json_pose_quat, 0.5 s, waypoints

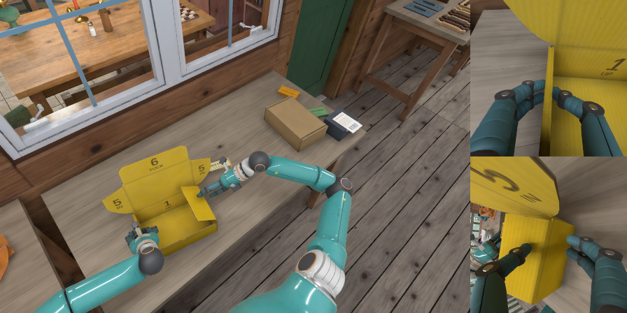R 546 -171 92, 34 69 -64, 15 -71 -68, 54, tips 0 -36 146, 12 36 147, -12 35 147. L 574 85 48, 74 -9 -67, -12 -99 -1, 3, tips 0 10 143, 12 -10 145, -12 -11 145. Base. Camera 74 113 1006, 47 -40 -79, -61 -79 4
{"right": {"position": [0.546, -0.171, 0.092], "rotation": [0.379, -0.906, -0.003, -0.192], "gripper": 0.054, "thumb": [0.000, -0.036, 0.146], "index": [0.012, 0.036, 0.147], "middle": [-0.012, 0.035, 0.147]}, "left": {"position": [0.574, 0.085, 0.048], "rotation": [0.021, 0.911, -0.059, 0.407], "gripper": 0.003, "thumb": [0.000, 0.010, 0.143], "index": [0.012, -0.010, 0.145], "middle": [-0.012, -0.011, 0.145]}, "base": [0.000, 0.000, 0.000]}

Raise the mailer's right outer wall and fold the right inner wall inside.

{"right": {"position": [0.549, -0.138, 0.080], "rotation": [0.225, -0.937, 0.005, -0.266], "gripper": 0.055, "thumb": [0.000, -0.037, 0.146], "index": [0.012, 0.036, 0.146], "middle": [-0.012, 0.036, 0.147]}, "left": {"position": [0.573, 0.085, 0.046], "rotation": [0.023, 0.912, -0.056, 0.407], "gripper": 0.000, "thumb": [0.000, -0.010, 0.131], "index": [0.012, 0.004, 0.139], "middle": [-0.012, 0.002, 0.139]}}
